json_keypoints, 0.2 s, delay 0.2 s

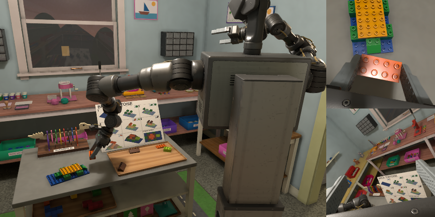R 488 33 696, 55 82 -16, 71 -56 -43, 110. L 303 697 87, -18 54 -82, 95 31 0, 63. Base. Camera -878 341 738, 95 -2 -31, -1 -100 2
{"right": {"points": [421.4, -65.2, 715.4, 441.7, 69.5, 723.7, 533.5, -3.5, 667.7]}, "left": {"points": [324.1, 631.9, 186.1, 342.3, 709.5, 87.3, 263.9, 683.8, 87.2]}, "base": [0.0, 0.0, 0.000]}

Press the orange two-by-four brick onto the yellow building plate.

{"right": {"points": [421.4, -65.0, 715.4, 441.7, 69.7, 723.8, 533.4, -3.4, 667.8]}, "left": {"points": [283.0, 714.9, 176.3, 277.5, 792.3, 77.7, 216.0, 752.8, 77.2]}}
